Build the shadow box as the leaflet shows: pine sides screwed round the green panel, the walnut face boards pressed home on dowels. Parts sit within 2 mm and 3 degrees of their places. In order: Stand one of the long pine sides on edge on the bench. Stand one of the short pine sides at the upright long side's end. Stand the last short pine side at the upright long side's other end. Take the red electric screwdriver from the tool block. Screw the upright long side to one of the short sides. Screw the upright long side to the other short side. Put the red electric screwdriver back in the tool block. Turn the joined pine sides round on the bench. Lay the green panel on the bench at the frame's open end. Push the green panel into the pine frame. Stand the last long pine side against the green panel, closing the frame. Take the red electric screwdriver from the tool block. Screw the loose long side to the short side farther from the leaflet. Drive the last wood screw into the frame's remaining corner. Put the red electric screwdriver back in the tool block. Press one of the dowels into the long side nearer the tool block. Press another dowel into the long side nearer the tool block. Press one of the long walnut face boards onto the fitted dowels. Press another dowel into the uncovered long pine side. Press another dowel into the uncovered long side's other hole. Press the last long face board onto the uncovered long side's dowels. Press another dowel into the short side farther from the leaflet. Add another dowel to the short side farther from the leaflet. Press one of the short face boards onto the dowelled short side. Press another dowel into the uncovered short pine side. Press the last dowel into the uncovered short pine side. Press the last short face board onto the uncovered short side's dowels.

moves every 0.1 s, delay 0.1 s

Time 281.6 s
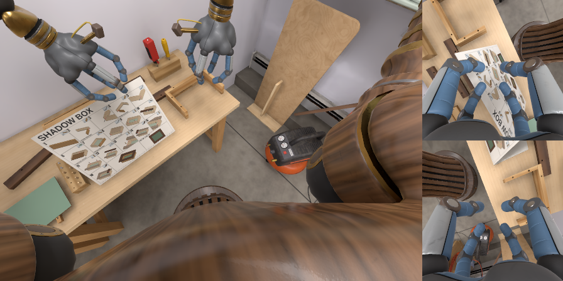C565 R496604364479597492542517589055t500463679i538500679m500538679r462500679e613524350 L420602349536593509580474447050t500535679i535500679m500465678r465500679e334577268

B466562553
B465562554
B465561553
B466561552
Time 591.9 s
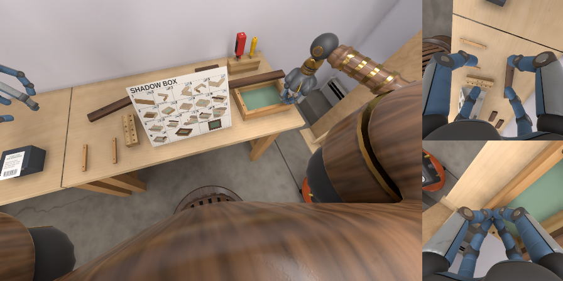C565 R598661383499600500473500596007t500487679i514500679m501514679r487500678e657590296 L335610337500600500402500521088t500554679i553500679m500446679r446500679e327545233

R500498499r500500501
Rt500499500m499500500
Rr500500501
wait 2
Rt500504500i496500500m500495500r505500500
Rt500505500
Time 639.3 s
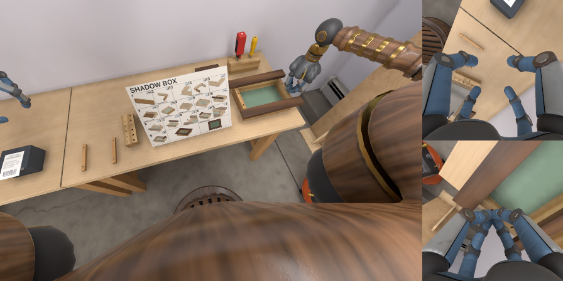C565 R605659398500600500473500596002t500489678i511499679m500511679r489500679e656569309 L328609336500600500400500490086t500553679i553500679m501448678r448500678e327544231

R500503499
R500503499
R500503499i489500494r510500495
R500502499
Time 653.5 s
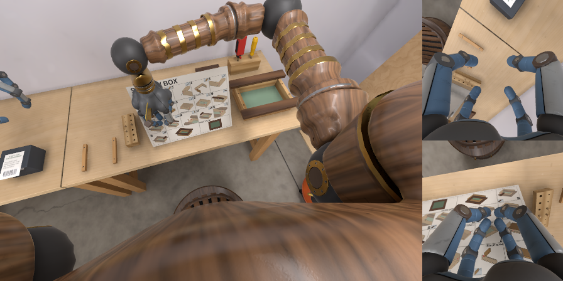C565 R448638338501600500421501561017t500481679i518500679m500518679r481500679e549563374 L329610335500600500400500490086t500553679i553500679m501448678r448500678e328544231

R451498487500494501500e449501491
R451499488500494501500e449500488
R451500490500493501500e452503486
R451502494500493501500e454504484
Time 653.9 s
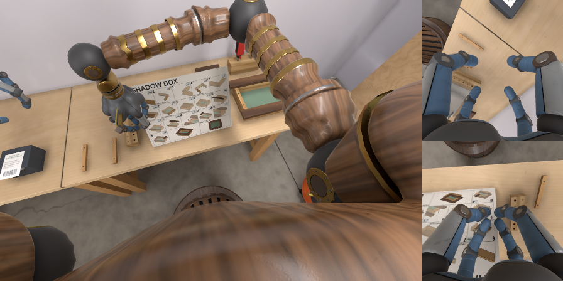C565 R426638333501600500415501553017t500481679i518500679m500518679r481500679e526563370 L329610335500600500400500490086t500553679i553500679m501448678r448500678e328544231

R453507502501494501500e457503483
R456512511501495502500
R466517525501496502500
R478522536
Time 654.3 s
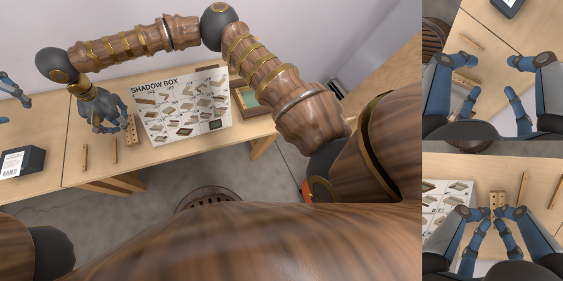C565 R405641336501600500411501545017t500481679i518500679m500518679r481500679e507565363 L329610335500600500400500490086t500553679i553500679m501448678r448500678e329544231

R488527540500499501500e493514495
R494529538e495515496
R497533529e496518496
R499537519e496520495
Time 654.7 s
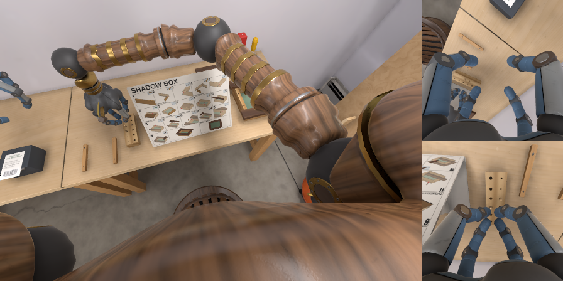C565 R399654352501600499410502544017t500481679i518500679m500518679r481500679e503571360 L329610335500600500400500490086t500553679i553500679m501448678r448500678e328543231

R501532510
R502524504
R503513501
hold
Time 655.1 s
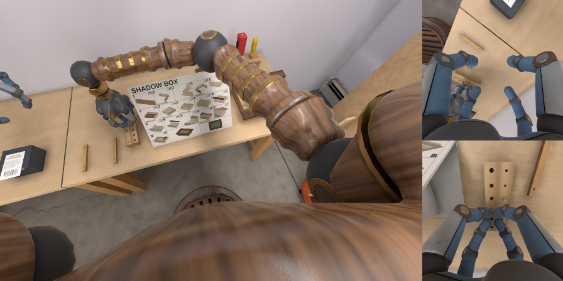C565 R399667355501600499410501544017t500481679i518500679m500518679r481500679e502579359 L329610335500600500400500490086t500553679i553500679m501448678r448500678e328544231

R502499500
hold
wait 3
R502498499
hold
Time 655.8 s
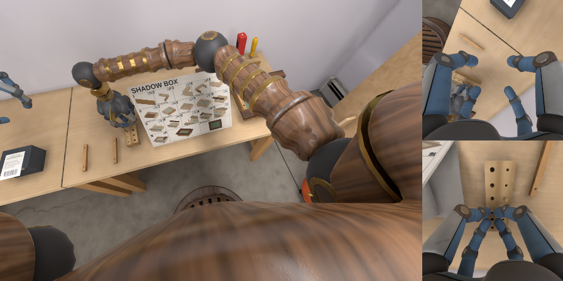C565 R399667356500600500410500544017t500481679i518500679m500518679r481500679e502579359 L329610335500600500400500490086t500553679i553500679m501448678r448500678e328544231

hold
hold
R502503499
R502506498
R502507498
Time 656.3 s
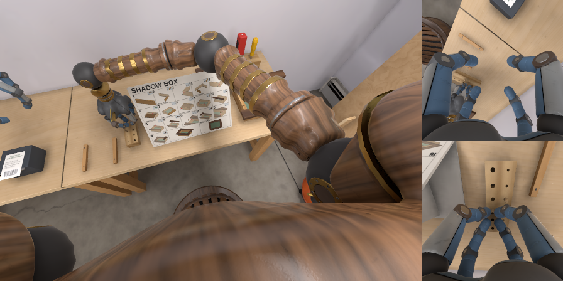C565 R399668356500600500410500544017t500481679i518500679m500518679r481500679e502580359 L329610335500600500400500490086t500553679i553500679m501448678r448500678e328544231

R501507498
R501508499
R501507500
R501505500
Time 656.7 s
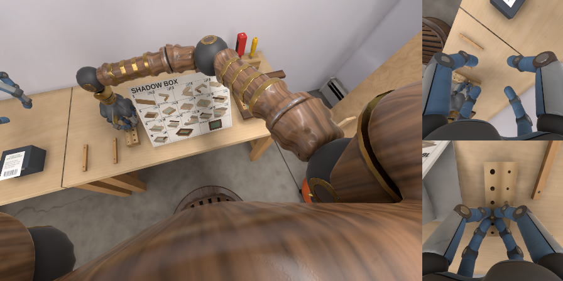C565 R399672355500600500410501544017t500481679i518500679m500518679r481500679e502582358 L329610335500600500400500490086t500553679i553500679m501448678r448500678e328544231

hold
R502500499
R502500499
hold
hold
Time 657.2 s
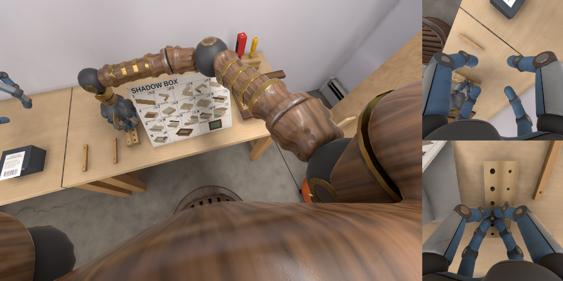C565 R399673355500600500410500544017t500481679i518500679m500518679r481500679e502583358 L329610335500600500400500490086t500553679i553500679m501448678r448500678e328544231

Rt500505500i495500500m500495500r505500500
hold
Rt500506500i494500500m500494500r506500500
Rt500506500i494500500m500494500r506500500
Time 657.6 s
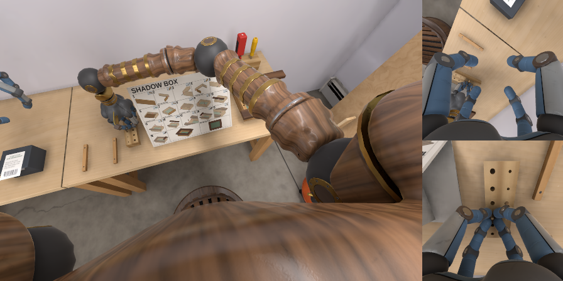C565 R399673355500600500410500544009t500486679i514500679m500514679r485500679e502583358 L329610335500600500400500490086t500553679i553500679m501448678r448500678e328544231

Rt500506500i494500500m500500499r506500500
Rt500502499i497500499m500497499r503500499
Rt500504496i493499495m500492495r507499495
Rt500507495i489499492m500486493r512499492
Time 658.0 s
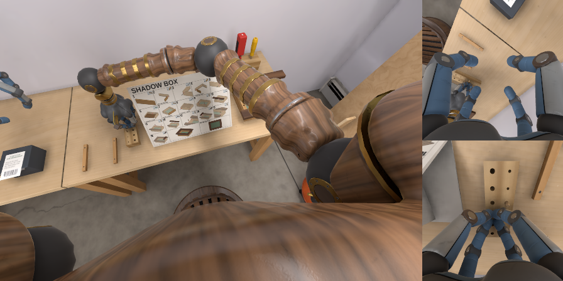C565 R399673355500600500410500544005t500489680i512501681m500514680r488501681e502583358 L329610335500600500400500490086t500553679i553500679m501448678r448500678e328544231

Rt500509495i487499492m500486492r514499492
Rr513500492
Rm500488494
Ri487500493
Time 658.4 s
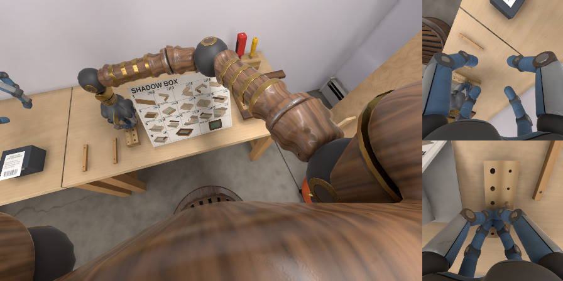C565 R399673355500600500410500544002t500489679i511500679m500511679r489500679e502583358 L329610335500600500400500490086t500553679i553500679m501448678r448500678e328544231

Rt500508495r512500493
hold
hold
R501498499
R501496499
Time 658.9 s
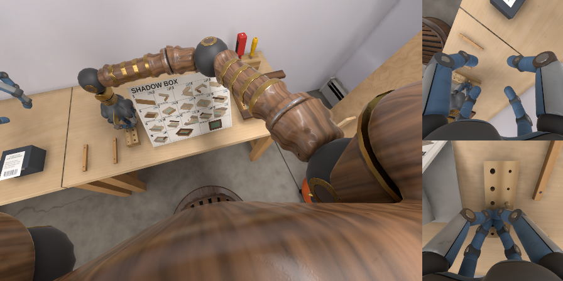C565 R399673355500600500410500544002t500489679i511500679m500511679r489500679e502583358 L329610335500600500400500490086t500553679i553500679m501448678r448500678e328544231

R501493499t500507496i489500494m500490494r511500494
R501491499t500506497i491500495m500492495r509500495e497493500
R501487499
R501482499
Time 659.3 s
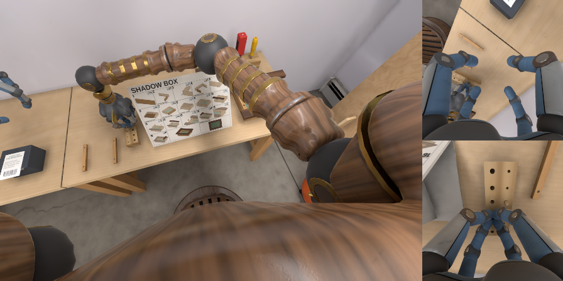C565 R399668355500600500410500544003t500489679i511500679m500511679r488500679e502579359 L329609335500600500400500490086t500553679i553500679m501448678r448500678e329543231

R502476497
R503470492
R505467480e499483502
R508467468e499482502
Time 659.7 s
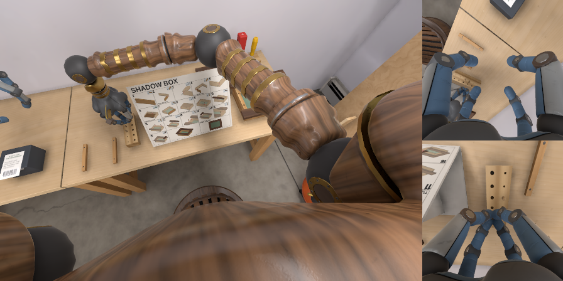C565 R400658352500600500410500544003t500489679i511500679m500511679r488500679e503576360 L329609335500600500400500490086t500553679i553500679m501448678r448500678e329543231

R511466462t500507496i489501494m500490495r511500494e503483503
R516468462500501500500t500508495i488501493m500489494r512500493
R528472471500503500500i487500492
R540476481499504499500m500488493
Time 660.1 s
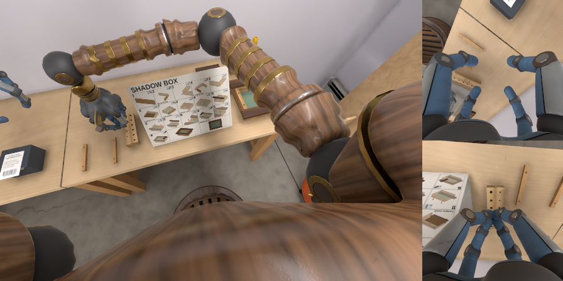C565 R405644337499600501411499545002t500489679i511500679m500512679r489500679e506567362 L329609335500600500400500490086t500553679i553500679m501448678r448500678e329543231

R548482493499505499500r513500493e535492515
R552488502499506499500e543494516
R553492508499507499500e546495515
R553495512499507499500e549499513
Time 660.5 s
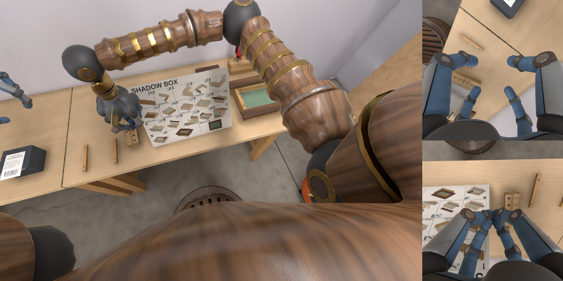C565 R426638335499600501415499552002t500489679i511500679m500511679r489500679e522565369 L329610335500600500400500490086t500553679i553500679m501448678r448500678e328544231

R553496514499507499500e549501510
R552496515499507499500e551499508
R552498516499507499500e550498505
R552497516500506499500
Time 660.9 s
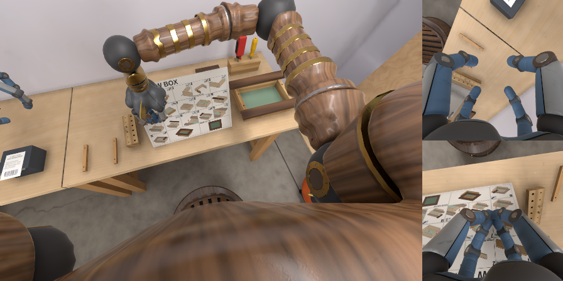C565 R451636342499600500421499562002t500489679i511500679m500511679r489500679e551562374 L329610335500600500400500490086t500553679i553500679m501448678r448500678e328544231

R552496516500506499500
R552496515499507499500e554498497
R552497515499507499500
R552497516500506499500
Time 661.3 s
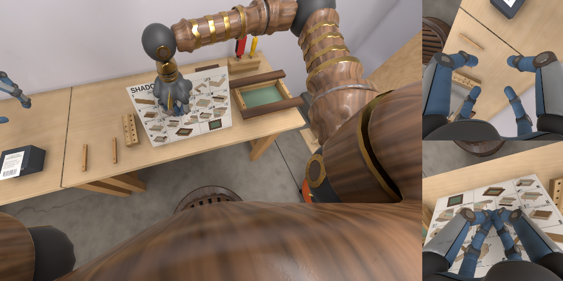C565 R474634349500600500428500569002t500489678i511500679m500511679r489500679e575561372 L329609335500600500400500490086t500553679i553500679m501448678r448500678e328544231

R552497516500506500500e554498487
R552497515500507500500
R551497515500507499500t500507496i489500494m500491495r511500493
R551497515500506499500i488500493m500489494r513500492e549498479
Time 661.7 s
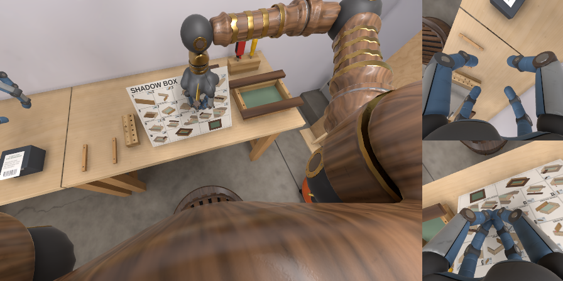C565 R493633355499600500434499575002t500489679i511500679m500511679r489500679e595561367 L329610335500600500400500490086t500553679i553500679m501448678r448500678e328544231

R551497516500506499500t500508496e548497476
R551498518500507499500t500507496i489500493m500491495r511500493e547498473
R550499519500507499500t500506497i490500495m500492496r510500495e544500472
R549500520500506499500i491500495e538499472
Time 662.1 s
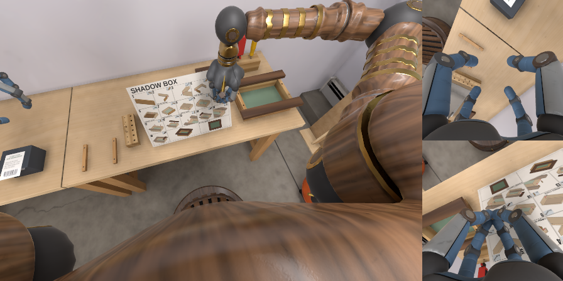C565 R518633364500600500443500582002t500489679i511500679m500511679r488500679e622561352 L328610335500600500400500490086t500553679i553500679m501448678r448500678e327544231

R549501522500506499500e536499471
R548502523500506500500i489500493m500491495r511500493e532500471
R547503524500505500500i490500494m499492496r510500494e527501473
R547504525501505499500i489500494m499491495r511500494e524501475
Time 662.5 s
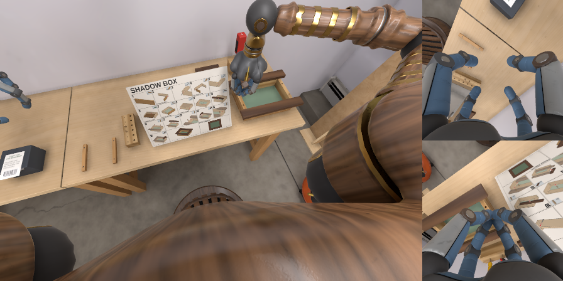C565 R536633373499600500449500586003t500489679i511500679m500512679r489500679e634561341 L328610335500600500400500490086t500553679i553500679m501448678r448500678e327544231

R546505527501506499500e520501478
R544505529501506500500t500507496i488500493m500490494r512500493
R543505529500505500500t500508495i487500492m500489494r514500492
R543506529500505499500
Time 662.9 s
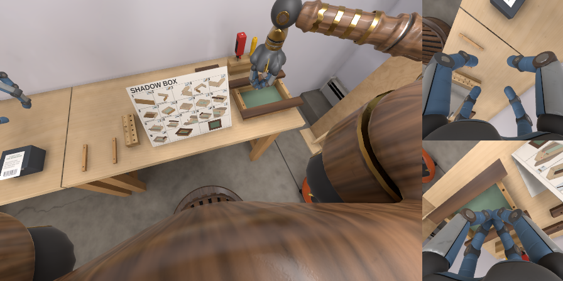C565 R556636385499600500457500590002t500489679i511500679m500511679r489500679e644562330 L328610335500600500400500490086t500553679i553500679m501448678r448500678e327544231

R544507530501505499500e507501490
R543506530501505499500t500508496e506499492
R543506529501505499500e504501494
R543506529501505500500e503504495
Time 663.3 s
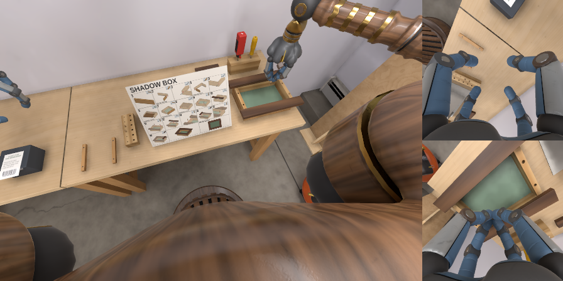C565 R578638400500600499465500594002t500489679i511500679m500511679r489500679e648563323 L328609335500600500400500490086t500553679i553500679m501448678r448500678e327543231

R543506530501505500500e501504498
R542508529501505499500e498505503
R537514526501504499500e497509504
R531519522501503499500e496511505
